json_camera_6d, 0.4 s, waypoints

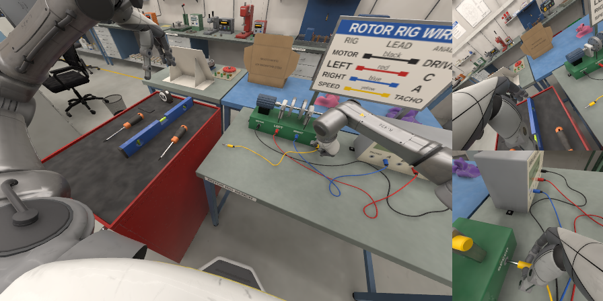R 433 -14 718, -7 13 99, 81 58 -2, 1, tips 18 38 122, 19 62 124, 7 49 67, -11 46 60. L -205 -261 476, 0 67 74, -28 71 -65, 104, tips 9 10 133, 25 -112 135, 6 -113 135, -11 -113 131. Base. Camera 566, 0 -67 -74
{"right": {"position": [0.433, -0.014, 0.718], "rotation": [0.579, -0.801, 0.149, 0.812, 0.583, -0.021], "gripper": 0.001, "thumb": [0.018, 0.038, 0.122], "index": [0.019, 0.062, 0.124], "middle": [0.007, 0.049, 0.067], "ring": [-0.011, 0.046, 0.060]}, "left": {"position": [-0.205, -0.261, 0.476], "rotation": [0.961, 0.203, -0.187, -0.276, 0.710, -0.648], "gripper": 0.104, "thumb": [0.009, 0.010, 0.133], "index": [0.025, -0.112, 0.135], "middle": [0.006, -0.113, 0.135], "ring": [-0.011, -0.113, 0.131]}, "base": [0.000, 0.000, 0.000]}

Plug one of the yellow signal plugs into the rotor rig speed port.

{"right": {"position": [0.434, -0.016, 0.721], "rotation": [0.579, -0.802, 0.147, 0.812, 0.583, -0.021], "gripper": 0.000, "thumb": [0.019, 0.048, 0.118], "index": [0.021, 0.052, 0.119], "middle": [0.007, 0.049, 0.067], "ring": [-0.011, 0.046, 0.060]}, "left": {"position": [-0.206, -0.261, 0.476], "rotation": [0.961, 0.203, -0.187, -0.276, 0.710, -0.648], "gripper": 0.104, "thumb": [0.009, 0.010, 0.133], "index": [0.025, -0.112, 0.135], "middle": [0.006, -0.113, 0.135], "ring": [-0.011, -0.113, 0.131]}, "base": [0.000, 0.000, 0.000]}
